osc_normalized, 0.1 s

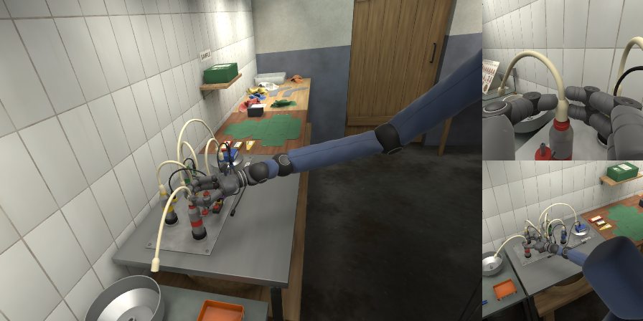R 1011 -475 194, 98 21 -4, 21 -98 -4, 10, tips 0 -18 159, 15 12 160, -15 17 161. Base. Camera 883 288 701, -8 -88 -47, -98 15 -12

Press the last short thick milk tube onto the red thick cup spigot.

[-0.003, 0.000, -0.010, 0.000, 0.000, 0.000, 1.00, 0.000, 0.013, -0.007, 0.000, -0.009, -0.002, 0.000, -0.007, -0.006, 0.000, 0.000, 0.000]
